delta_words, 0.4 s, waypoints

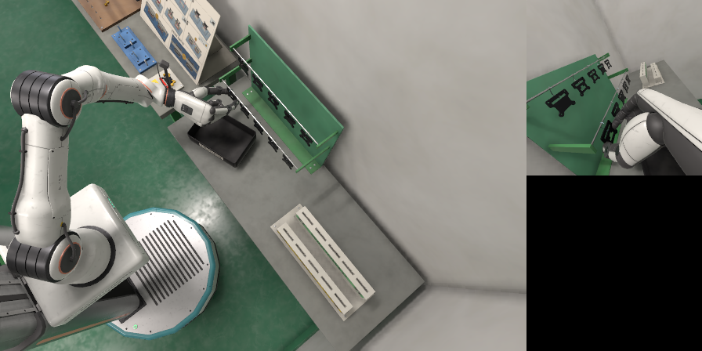R -115 1036 592, 73 45 52, 59 -2 -81, 17, tips 21 40 176, 22 95 178, 9 62 98, -14 57 88, -30 57 79. Base. Camera 1186, 0 96 28, 100 0 0

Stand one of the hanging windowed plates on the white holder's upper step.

R left 1 up 2 near 1 tipnear 6 tipleft 8 close 15t500505499i500496499m500500497r500502497l500501497
